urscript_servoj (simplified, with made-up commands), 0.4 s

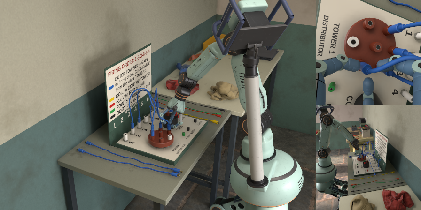R joints 9 4 128 45 36 -30, 386 36 116, 23 36 -91, 95 -28 13, 30, tips 0 -23 133, 20 12 132, -20 12 133. Torso joints 193. Base. Camera -289 1432 1048, 41 -78 -47, -88 -47 0
servoj([0.1548, 0.0622, 2.2307, 0.7793, 0.6294, -0.5207])
rq_move(200)
set_thumb([0.000, -0.023, 0.133])
set_index([0.020, 0.012, 0.132])
set_middle([-0.020, 0.012, 0.133])
set_torso([0.193])
set_base([0.000, 0.000, 0.0000])

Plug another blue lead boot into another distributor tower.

servoj([-0.0535, 0.1041, 2.0640, 0.0633, 0.7518, 0.2693])
rq_move(195)
set_index([0.025, 0.013, 0.134])
set_middle([-0.021, 0.012, 0.133])
set_base([0.000, 0.000, 0.0004])
